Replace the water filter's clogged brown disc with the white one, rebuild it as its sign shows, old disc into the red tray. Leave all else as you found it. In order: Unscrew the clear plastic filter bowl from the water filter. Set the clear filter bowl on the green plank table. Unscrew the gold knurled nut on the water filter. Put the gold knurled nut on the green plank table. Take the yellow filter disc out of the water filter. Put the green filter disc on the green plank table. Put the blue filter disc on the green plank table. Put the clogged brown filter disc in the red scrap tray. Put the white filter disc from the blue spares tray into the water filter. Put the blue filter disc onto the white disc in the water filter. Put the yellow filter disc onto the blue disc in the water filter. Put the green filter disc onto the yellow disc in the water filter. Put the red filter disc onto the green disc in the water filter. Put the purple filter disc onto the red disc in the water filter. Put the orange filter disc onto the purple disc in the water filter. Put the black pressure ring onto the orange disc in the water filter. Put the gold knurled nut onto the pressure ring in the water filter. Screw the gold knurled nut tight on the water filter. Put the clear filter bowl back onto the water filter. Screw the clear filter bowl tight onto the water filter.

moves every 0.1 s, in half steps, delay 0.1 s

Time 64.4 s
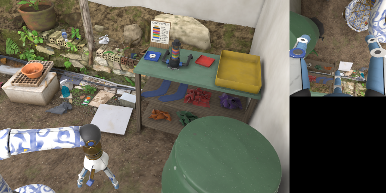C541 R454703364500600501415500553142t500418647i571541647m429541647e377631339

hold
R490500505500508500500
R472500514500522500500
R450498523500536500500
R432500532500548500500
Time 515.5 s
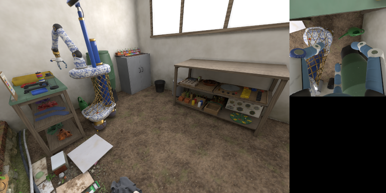C528 R192570659499600500483500598078t500453647i541523647m460524647e251455636

R480408422500492498500
R492428404502490500500
R505450389502490500500
R518470380500490498500
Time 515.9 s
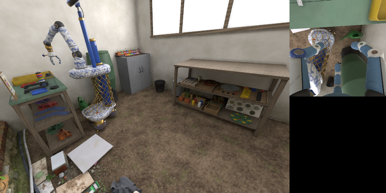C528 R191554638499600501477499597078t500453647i541523647m460524647e261451630

R523486377498492498500
R527496377500492500500
R529498376500490500500
R532498378498490500500
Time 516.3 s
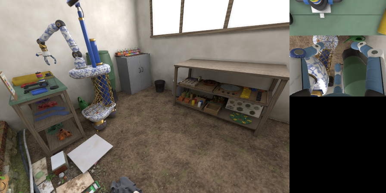C528 R197552611500600501471499596078t500453647i541523647m460524647e267450626

R534498380498492500500
R540500379498492500500
R546500383498492500500
R554500386498492500500
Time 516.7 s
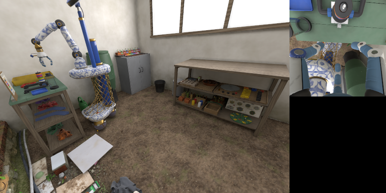C528 R206552585499600501466499594078t500453647i541523647m460524647e268450621

R563500389498492498500
R570500396498492498500
R576500402498492500500
R585500405498492500500e500502480
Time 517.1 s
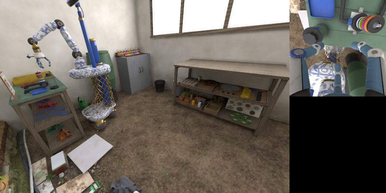C528 R221552562500600500461499592078t500453647i541523647m460524647e269450616

R589500410500494500500
R592500420498494498500
R601502423498494498500
R607502429498494498500
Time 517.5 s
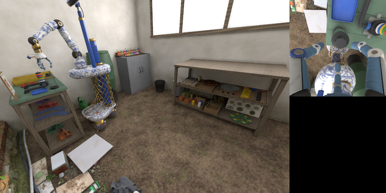C528 R242552544500600501456499590078t500453647i541523647m460524647e269451611

R608502434498494498500
R610500440498494500500
R612500440498494500500
R613502442500494498500
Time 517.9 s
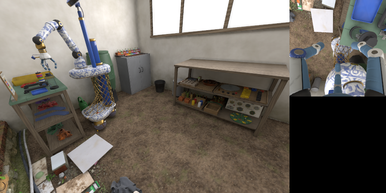C528 R267552530499600500452499588078t500453647i541523647m460524647e272453603

R611504442500496498500
R611508444498496498500
R613516448498494498500
R606534459498494500500
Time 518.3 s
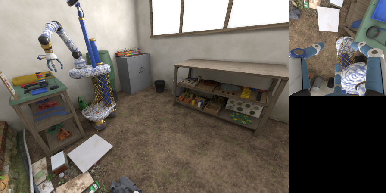C528 R291554519500600501449499586078t500453647i541523647m460524647e275458591

R599556470498496498500e540528444
R587578485498496498500e559526452
R572592501498496498500e570526461
R556600512500496498500e571528468
